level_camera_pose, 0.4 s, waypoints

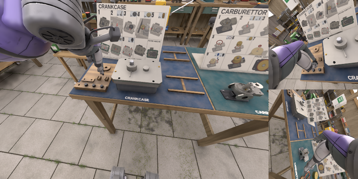R 413 111 109, 36 91 23, -54 0 84, 96, tips 15 -12 123, 21 106 124, 4 106 125, -13 107 122. L -129 222 287, -1 100 5, 25 5 -97, 2, tips 15 -33 124, 16 -56 125, 6 -45 63, -10 -43 55. Base. Camera 354, 0 77 63, 100 0 0
R603528277536591523446500584096t500500500i500500500m500500500r500500500 L468556322499600505525505403002t500500500i500500500m500500500r500500500 B500500500

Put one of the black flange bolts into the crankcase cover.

L478554320495600503574506433000t501490497i502510496r500501501
